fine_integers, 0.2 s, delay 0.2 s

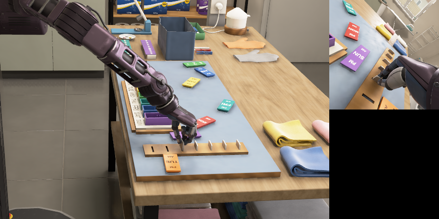R 514 -403 57, 0 0 -100, 100 0 0, 0, tips 13 31 105, 20 43 106, 5 45 105, -8 34 51, -18 34 46. Base. Camera 219 -1770 773, 16 90 -41, 99 -15 5
51404,-40266,5670,22198,22203,-20,40,1271,3095,10456,1994,4320,10580,503,4469,10534,-822,3389,5072,-1812,3373,4562,0,0,0

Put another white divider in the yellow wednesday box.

50811,-36202,9802,22256,22262,46,0,1279,3792,10258,1912,4298,10478,505,4351,10472,-822,3489,4975,-1789,3377,4553,-7,4,-3
